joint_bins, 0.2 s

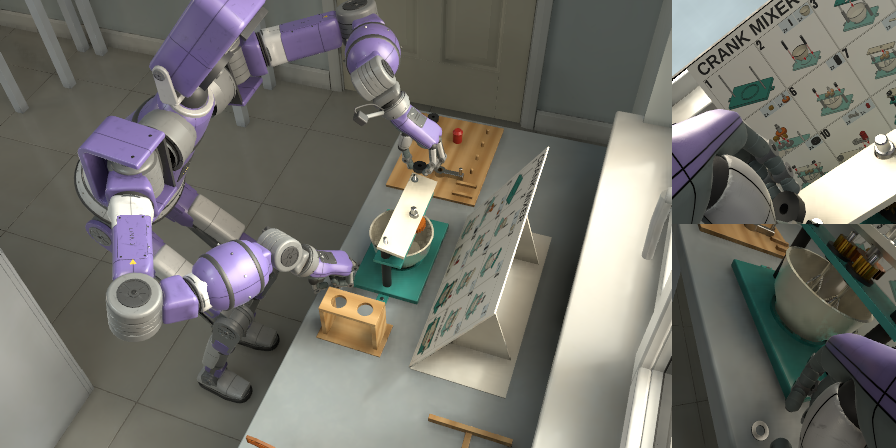R joints 118 64 -99 125 64 -45 25, 467 -137 18, 0 0 -100, 71 71 0, 14, tips 17 26 107, 17 68 108, 6 44 74, -10 40 66. L joints 132 38 -82 105 66 -86 66, 581 97 193, -1 0 -100, -100 0 1, 21, tips 15 -27 124, 23 -62 125, 6 -64 125, -10 -43 56. Torso joints 307. Base. Camera 930 -969 1287, -31 59 -75, 92 38 -8

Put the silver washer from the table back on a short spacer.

128 125 117 129 114 134 139 38 128 128 128 128 128 128 128 128 128 128 128 128 128 128 128 128 128 128 128 15 128 128 128 128 128 128 128 128 128 128 128 128 127 128 128 128
